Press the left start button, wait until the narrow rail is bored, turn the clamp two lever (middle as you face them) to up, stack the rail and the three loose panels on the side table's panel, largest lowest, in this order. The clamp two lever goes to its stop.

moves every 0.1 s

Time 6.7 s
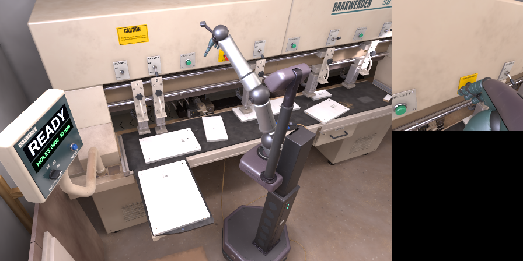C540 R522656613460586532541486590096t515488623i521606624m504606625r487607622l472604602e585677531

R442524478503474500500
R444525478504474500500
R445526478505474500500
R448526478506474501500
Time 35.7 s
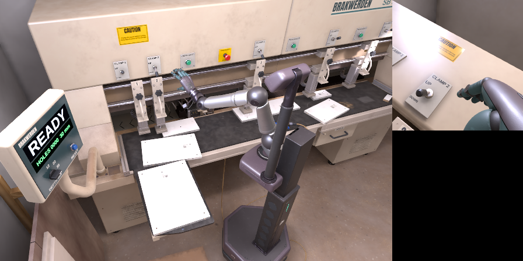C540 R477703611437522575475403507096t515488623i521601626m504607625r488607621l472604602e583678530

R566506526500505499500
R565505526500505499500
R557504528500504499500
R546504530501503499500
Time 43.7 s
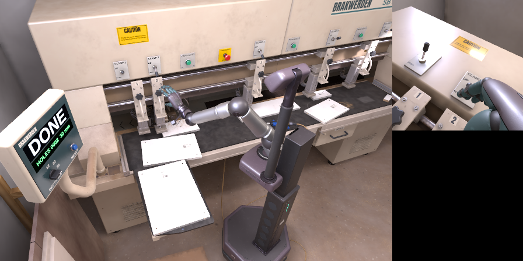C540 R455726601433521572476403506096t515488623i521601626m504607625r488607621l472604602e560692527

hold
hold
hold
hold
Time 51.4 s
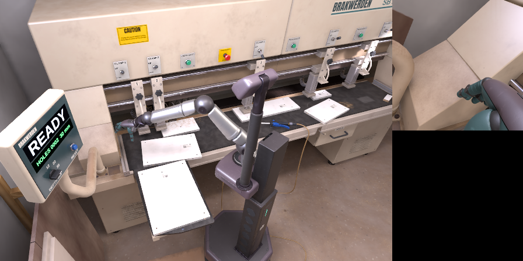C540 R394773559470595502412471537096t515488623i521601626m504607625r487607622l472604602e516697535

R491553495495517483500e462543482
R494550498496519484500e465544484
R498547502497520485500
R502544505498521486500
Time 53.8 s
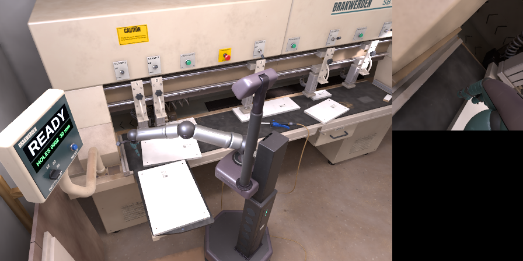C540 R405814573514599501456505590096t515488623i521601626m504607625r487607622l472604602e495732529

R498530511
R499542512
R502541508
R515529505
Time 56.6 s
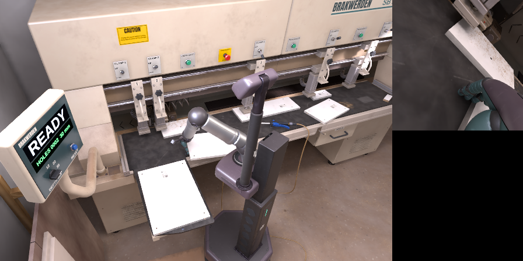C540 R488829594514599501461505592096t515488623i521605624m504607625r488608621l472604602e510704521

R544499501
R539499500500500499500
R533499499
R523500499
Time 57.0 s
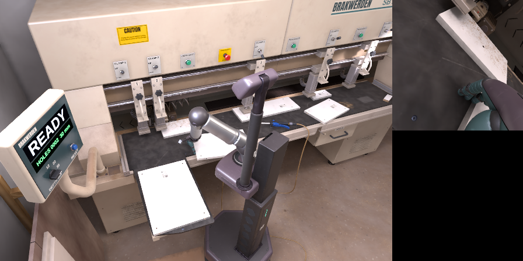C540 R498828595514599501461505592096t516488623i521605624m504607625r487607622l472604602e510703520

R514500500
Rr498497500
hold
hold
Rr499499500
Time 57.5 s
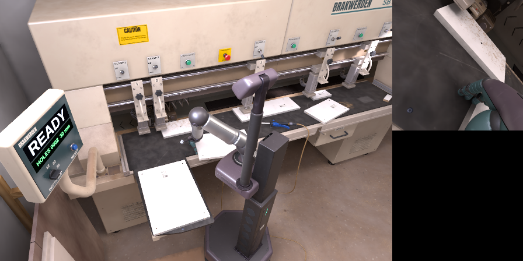C540 R501829595514599501461505592096t515488623i521605624m504607625r486605622l472604602e510703520

hold
Rr500500501
hold
Rr500501500
hold
hold
hold
hold
Rr501500500
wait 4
R495496500
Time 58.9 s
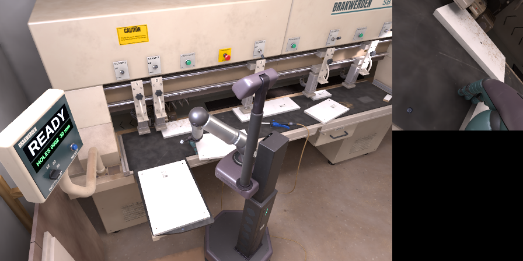C540 R501829595515599501461505592096t515488623i521605624m504607625r488606622l472604602e510703520

R489491500
R488477499
R492463499
R495452500
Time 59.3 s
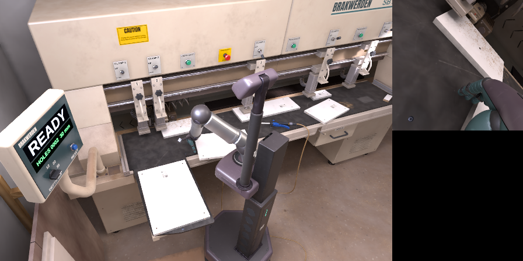C540 R498823594515599501461505592096t515488623i521605624m504607625r488606622l472604602e515698521

R498450500
R499462500e536470503
Re522483502
hold
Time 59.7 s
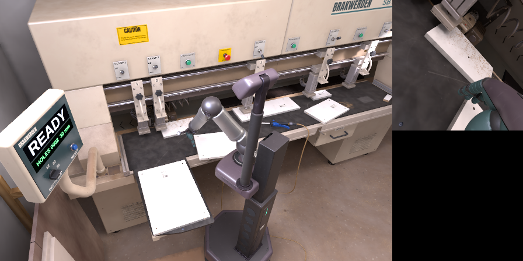C540 R497810594514599501462505592096t515488623i521605624m504607625r488606622l472604602e527688522

hold
R502499500
hold
hold
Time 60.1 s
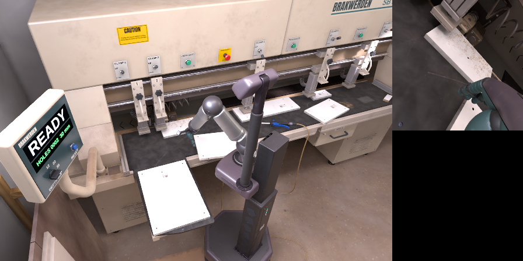C540 R497810594515599501461505592096t515488623i521605624m504607625r488606622l472604602e528687522

hold
B495501500
B485504500
B473508500
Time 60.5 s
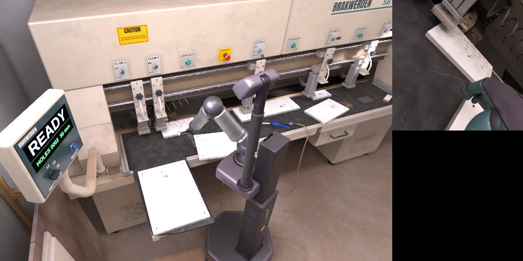C540 R499810592515599500462505592096t515488623i521605624m504607625r488606622l472604602e529687520

B462511501
B453513501
B446515501
B441517501
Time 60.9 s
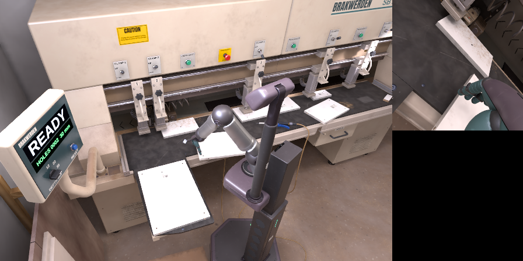C540 R509810572515599501461505592096t515488623i521605624m504607625r488606622l472604602e539687502

B437518501
B436518501
B437518501
B441517501
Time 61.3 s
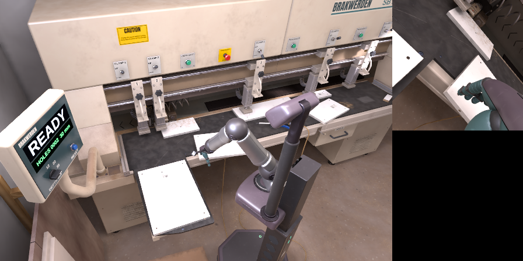C540 R523810547515599501461505592096t515488623i521605624m504607625r488606622l472604602e552687478

B446515501
B454513501
B462511501
B472508501
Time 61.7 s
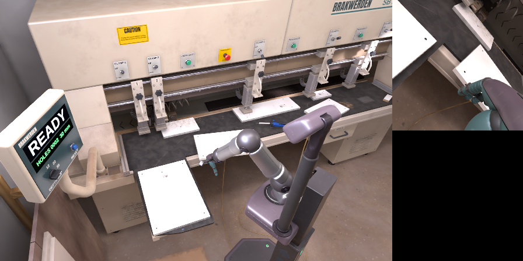C540 R533810529514599501461505592096t515488623i521605624m504607625r488606622l472604602e563687459

B483504500
hold
hold
hold
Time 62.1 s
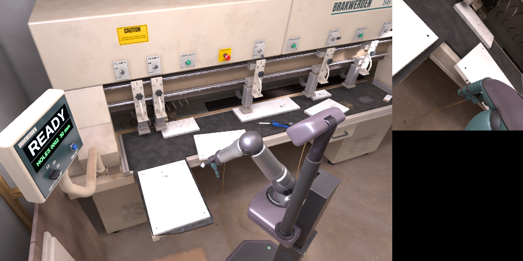C540 R534810528515599501461505592096t515488623i521605624m504607625r488606622l472604602e565687455

hold
hold
hold
hold
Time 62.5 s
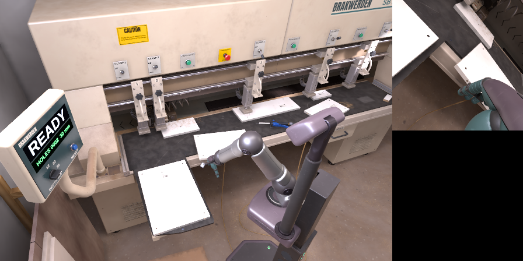C540 R534810528515599501461505592096t515488623i521605624m504607625r488606622l472604602e565687455

hold
hold
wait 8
R501492504500493496500t500517502i500490501m500488500r500489500l500492504
R502484508499486492500t500518502i500489501m500487500r500488500l500491505
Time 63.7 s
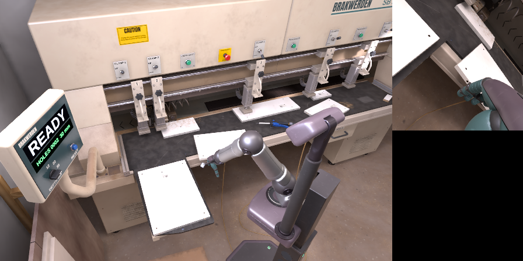C540 R534809528517599501458506590089t515496624i521599626m504600625r488600622l472600605e566687456

R504478512499481489500t500516501i500487500m500487500r500488500
R508477514499478489500t500512500i500489500m500487501r500488500l501493503
R511479514500477489500t500512500i500488500m500488500r500488500l501491503
R514482513500476490500t500513500i500488500m500488500r500488500l500490502
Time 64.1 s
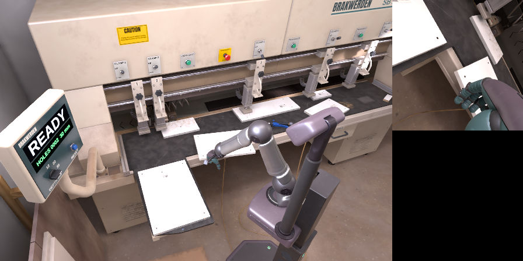C540 R536803532527596505441512580060t515511624i521586625m504586625r488587622l473591608e575681465

R519485512500476491500t500512500i500488500m500488500r500488500l500487501
R522488512500475492500i500488500m500488500r500488500l500489500
R526491513501475492500t500502500i500498500m500499500r500494500l500492500
R528493513502475493500t501514497i500492499m500497499r500495500l500494500
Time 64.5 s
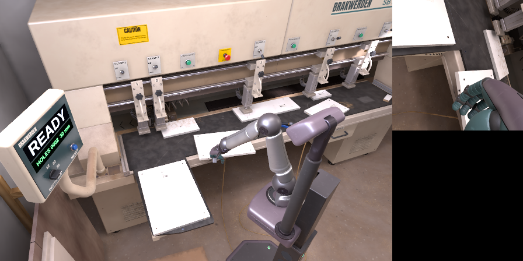C540 R542799536534593514424519562036t515522625i521573625m504573625r488573622l473577609e586677473

R531496512503475493500t500502499i500497499l500496500
R533498511504476493500t501512497i500491498m501493499
R534500512505476493500t500498500i500500501m501500500
R535503511505476493500t500507499i500497500m500499500
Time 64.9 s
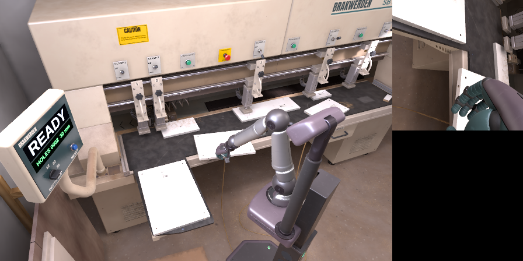C540 R553798542535589529410524537024t516530622i521568625m504571624r488571622l473573609e595675478

R535505512506476492500t499492502i500504501m500500501
R535507512506476492500
R534509511507476491500
R533510511508477491500i500501500
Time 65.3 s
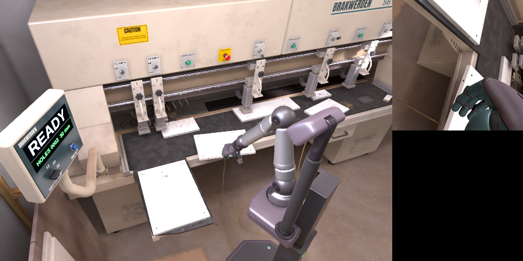C540 R563800546534583544406530515032t515524624i521570625m504570625r488571622l473573609e602674483

R532511511508477491500
R530512511509478490500
R528512511509479489500
R526513510510479489500
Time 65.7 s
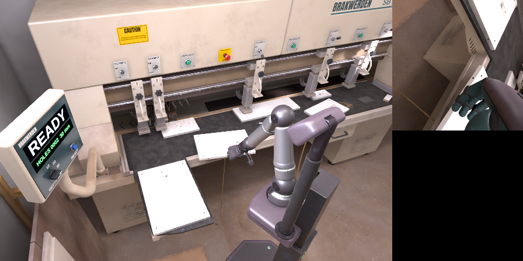C540 R572804551529575560408540495032t515523624i521570625m504570625r488571622l473573609e602675486

R523513510510480488500
R521514509511480487500
R518513510511481486500
R516514509512481486500
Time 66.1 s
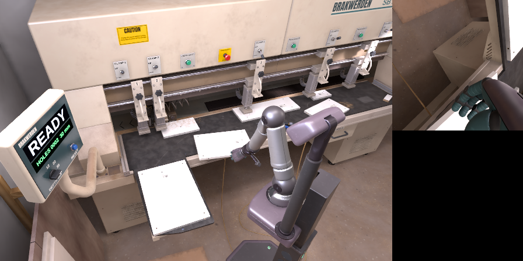C540 R578807554525565572416551483032t515523624i521570625m504570625r488571622l473573609e593678488

R514514509512482485500
R512514508512482485500
R508513508512483485500
R506513507512483484500
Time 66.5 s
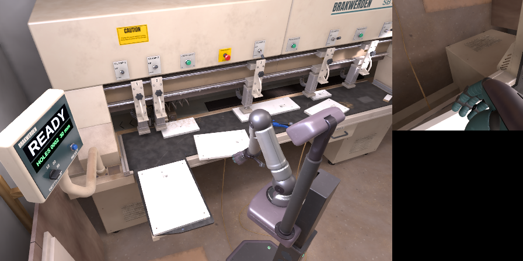C540 R581812558517549585431568475032t515523624i521570625m504570625r488571622l473573609e579684490

R503513506512483484500
R501514506512484483500
R499514505513484483500
R497514505513485483500
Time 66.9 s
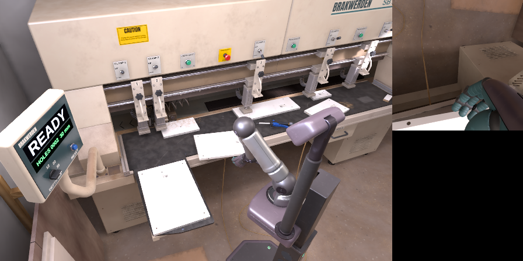C540 R581816560509534593450583474032t515523624i521570625m504570625r488571622l473573609e563694489

R495513504513485483500
R493513503513486482500
R490513503513486482500
R488513502513486482500
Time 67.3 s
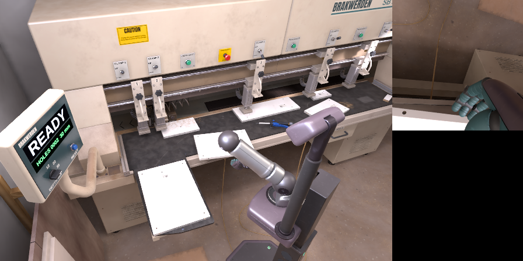C540 R578819562500521598468593480032t515523624i521570625m504570625r488571622l473573609e546710483

R486514502513487482500
R485514501514487482500
R483514500514488482500e468564452
R483513499514489483500
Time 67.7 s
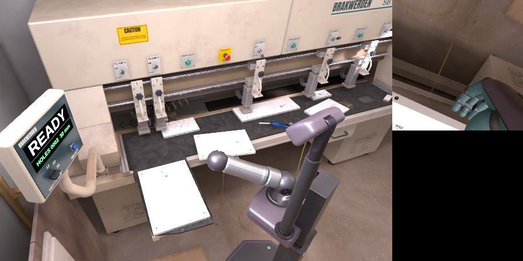C540 R572824562487506599492599493032t515523624i521570625m504570625r488571622l473573609e534730470

R487509499510492488500
hold
hold
hold
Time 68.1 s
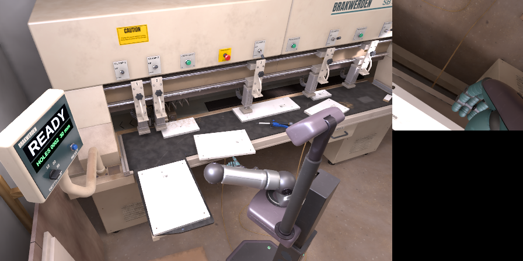C540 R569826562482500598500600500032t515523624i521570625m504570625r488571622l473573609e530741460

hold
R501500500500500500500
hold
R501503506
R500508516
R499512526
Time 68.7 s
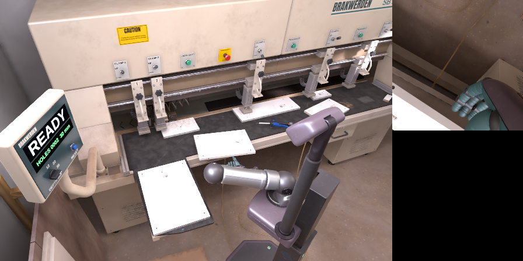C540 R569826563482500598500600500032t515523624i521570625m504570625r488571622l473573609e530742462

R498513532
R498511533
R497506532
R497503531
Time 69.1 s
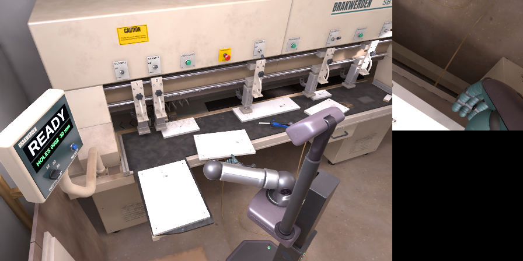C540 R567830573482500598500600500032t515523624i521570625m504570625r488571622l473573609e530746470

R496501531
R496500531
R496499531
R497499531
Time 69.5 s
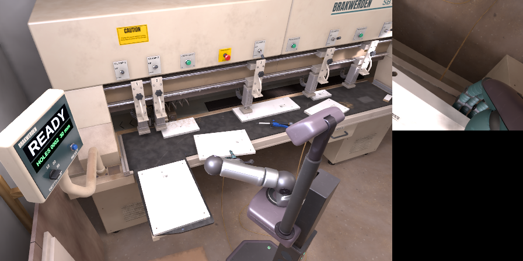C540 R565831583482500598500600500032t515523624i521570625m504570625r488571622l473573609e531746478

R497499531e507496525
R498499526e508496524
R499499517
hold
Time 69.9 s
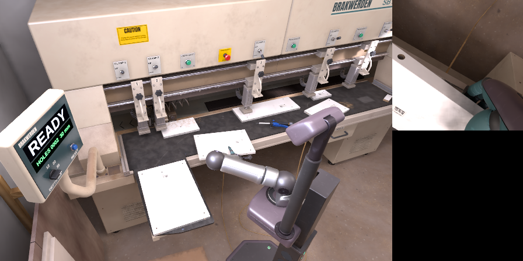C540 R564830591482500598500600500032t515523624i521570625m504570625r488571622l473573609e533745485

hold
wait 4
R500500500
hold
hold
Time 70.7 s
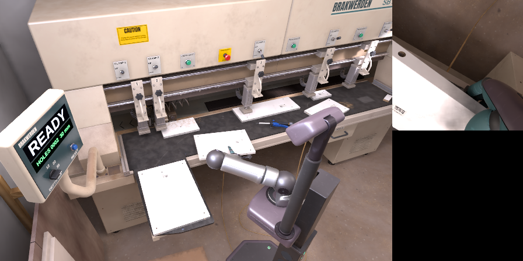C540 R563830593482500598500600500032t515523624i521570625m504570625r488571622l473573609e533745486

hold
R501500499t500505500i500496500m500495500r500495500l500496500
hold
Rt500505500i500496500m500495500r500495500l500495500
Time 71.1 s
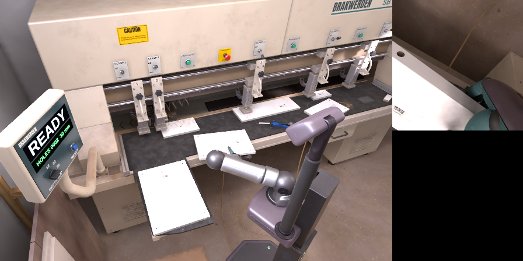C540 R563831592482500598500600500024t515527624i521567625m504566625r488566622l472570609e533745486

Rt500504500i500496500m500495500r500495500l500495500
Rt500504500i500496500m500495500r500495500l500495500
Rt500504500i500496500m500495500r500495500l500495500
Rt500504500i500496500m500497500r500495500l500494500
